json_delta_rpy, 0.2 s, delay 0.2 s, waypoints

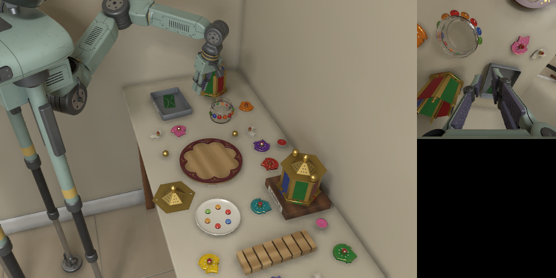R 690 -151 912, -7 24 -97, -99 13 10, 21. Base. Camera -213 -1068 1775, 54 52 -66, 70 -71 2

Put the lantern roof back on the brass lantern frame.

{"arm": {"position": {"x": -103.3, "y": -64.7, "z": -13.1}, "rotation": {"roll": -7.8, "pitch": -5.8, "yaw": -31.9}, "grip": 0.23}}
